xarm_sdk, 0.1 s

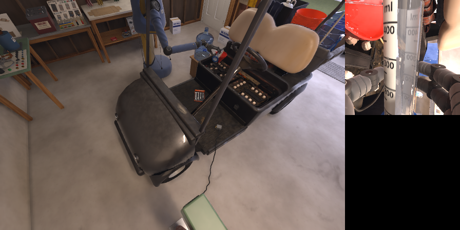R 999 -445 719, 87 -36 -34, 28 -22 93, 50, tips 0 -40 176, 15 33 178, -15 33 178. Base. Camera 685 -2346 1822, -10 58 -81, 99 16 0
arm.set_servo_cartesian([999.4, -445.0, 719.3, 110.2, -5.5, 65.6])
arm.set_gripper_position(280)
arm.move_thumb(0.0, -39.7, 176.1)
arm.move_index(15.2, 32.7, 177.9)
arm.move_middle(-15.2, 33.3, 178.1)
base.move(0.0, 0.0, 0.0)

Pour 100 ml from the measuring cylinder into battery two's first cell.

arm.set_servo_cartesian([999.3, -445.0, 719.8, 110.2, -5.3, 65.6])
arm.set_gripper_position(198)
arm.move_thumb(0.0, -11.7, 167.5)
arm.move_index(15.2, 9.9, 170.8)
arm.move_middle(-15.2, 9.9, 171.4)
